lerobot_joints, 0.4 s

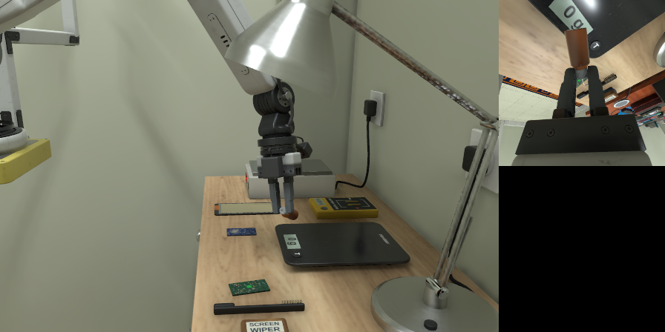R joints -13 48 99 -27 35 -23, 578 57 95, 7 -25 -97, 84 -50 19, 13. Camera 465 -629 359, 7 96 -26, 100 -8 0
{"j1.pos": -12.8, "j2.pos": 48.1, "j3.pos": 99.0, "j4.pos": -26.6, "j5.pos": 34.9, "j6.pos": -23.3, "grip.pos": 20}

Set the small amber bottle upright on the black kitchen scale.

{"j1.pos": -16.5, "j2.pos": 53.5, "j3.pos": 89.4, "j4.pos": -35.8, "j5.pos": 47.2, "j6.pos": -28.5, "grip.pos": 15}
